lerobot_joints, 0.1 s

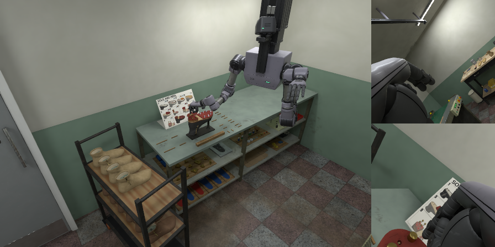R joints -22 19 116 -39 -84 88, 318 -487 235, 13 -32 -94, 21 -92 34, 0, tips 21 44 80, 20 47 125, 5 44 74, -11 40 66, -27 38 60. L joints 44 12 138 1 -105 0, 513 339 673, 63 20 -75, -77 -1 -64, 96, tips 15 12 123, 26 -105 124, 5 -106 125, -16 -106 122, -40 -102 103. Torso joints 658. Base. Camera 1676 587 1232, -65 -54 -54, -63 78 -3
{"right_j1.pos": -22.1, "right_j2.pos": 18.6, "right_j3.pos": 115.5, "right_j4.pos": -39.3, "right_j5.pos": -84.4, "right_j6.pos": 87.7, "right_grip.pos": 0, "right_thumb_x.pos": 21.0, "right_thumb_y.pos": 44.1, "right_thumb_z.pos": 80.2, "right_index_x.pos": 20.4, "right_index_y.pos": 47.3, "right_index_z.pos": 124.6, "right_middle_x.pos": 5.0, "right_middle_y.pos": 43.6, "right_middle_z.pos": 74.4, "right_ring_x.pos": -11.3, "right_ring_y.pos": 39.8, "right_ring_z.pos": 66.4, "right_little_x.pos": -27.1, "right_little_y.pos": 37.8, "right_little_z.pos": 59.6, "left_j1.pos": 43.9, "left_j2.pos": 12.4, "left_j3.pos": 138.0, "left_j4.pos": 0.6, "left_j5.pos": -105.1, "left_j6.pos": 0.3, "left_grip.pos": 100, "left_thumb_x.pos": 15.0, "left_thumb_y.pos": 12.0, "left_thumb_z.pos": 123.1, "left_index_x.pos": 25.9, "left_index_y.pos": -105.4, "left_index_z.pos": 124.4, "left_middle_x.pos": 5.0, "left_middle_y.pos": -106.2, "left_middle_z.pos": 125.3, "left_ring_x.pos": -16.1, "left_ring_y.pos": -106.3, "left_ring_z.pos": 121.7, "left_little_x.pos": -39.7, "left_little_y.pos": -102.0, "left_little_z.pos": 103.2, "t1.pos": 658.2, "forward.pos": 0.0, "left.pos": 0.0, "turn_left.pos": 0.0}

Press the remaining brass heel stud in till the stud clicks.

{"right_j1.pos": -25.3, "right_j2.pos": 18.6, "right_j3.pos": 117.1, "right_j4.pos": -39.9, "right_j5.pos": -83.9, "right_j6.pos": 89.4, "right_grip.pos": 0, "right_thumb_x.pos": 21.5, "right_thumb_y.pos": 44.4, "right_thumb_z.pos": 80.8, "right_index_x.pos": 20.4, "right_index_y.pos": 47.0, "right_index_z.pos": 125.0, "right_middle_x.pos": 5.0, "right_middle_y.pos": 43.5, "right_middle_z.pos": 74.3, "right_ring_x.pos": -11.2, "right_ring_y.pos": 39.6, "right_ring_z.pos": 66.6, "right_little_x.pos": -27.0, "right_little_y.pos": 37.7, "right_little_z.pos": 60.3, "left_j1.pos": 43.9, "left_j2.pos": 12.3, "left_j3.pos": 138.0, "left_j4.pos": 0.6, "left_j5.pos": -105.0, "left_j6.pos": 0.3, "left_grip.pos": 100, "left_thumb_x.pos": 15.0, "left_thumb_y.pos": 12.0, "left_thumb_z.pos": 123.1, "left_index_x.pos": 25.9, "left_index_y.pos": -105.4, "left_index_z.pos": 124.4, "left_middle_x.pos": 5.0, "left_middle_y.pos": -106.2, "left_middle_z.pos": 125.3, "left_ring_x.pos": -16.1, "left_ring_y.pos": -106.3, "left_ring_z.pos": 121.7, "left_little_x.pos": -39.7, "left_little_y.pos": -102.0, "left_little_z.pos": 103.2, "t1.pos": 658.1, "forward.pos": -0.1, "left.pos": 0.0, "turn_left.pos": 0.0}
